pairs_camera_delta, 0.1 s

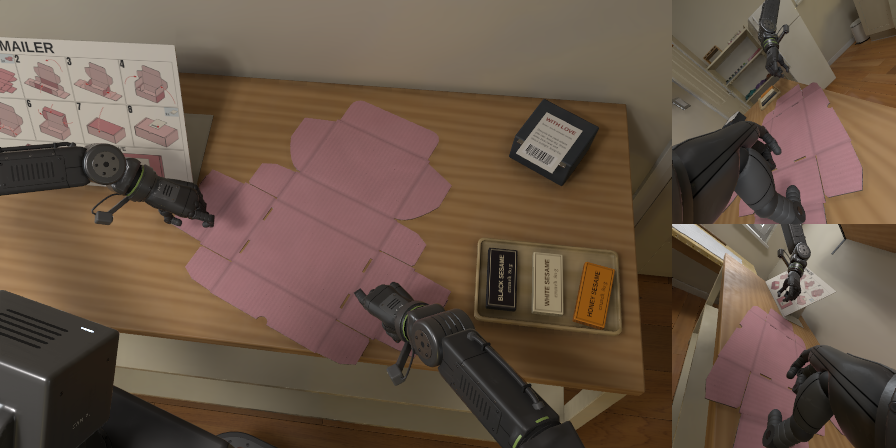R 69 157 1097, -4 36 93, -66 -71 25, 27, tips 13 11 92, 14 65 91, 5 37 62, -9 34 55, -18 32 50. L -256 3 1202, 21 48 85, -96 -7 27, 27, tips 13 -11 92, 13 -65 91, 5 -36 62, -8 -34 55, -18 -33 50. Base. Camera 1140, -6 -45 -89

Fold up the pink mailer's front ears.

R: position x=+13 y=+38 z=+58 rotation rx=-0.6 ry=-3.3 rz=-7.7 grip=+2 thumb thumb_x=+0 thumb_y=-1 thumb_z=-2 index index_x=-1 index_y=+2 index_z=+0 middle middle_x=+0 middle_y=+0 middle_z=+0 ring ring_x=+0 ring_y=+0 ring_z=+0 little little_x=+0 little_y=+0 little_z=+1 | L: position x=+7 y=+45 z=+53 rotation rx=+0.6 ry=+1.7 rz=+4.3 grip=+2 thumb thumb_x=+0 thumb_y=+0 thumb_z=-1 index index_x=-1 index_y=-2 index_z=+0 middle middle_x=+0 middle_y=+0 middle_z=+0 ring ring_x=+0 ring_y=+0 ring_z=-1 little little_x=+0 little_y=+0 little_z=-1 | base forward=+0 left=+0 turn_left=+0.0
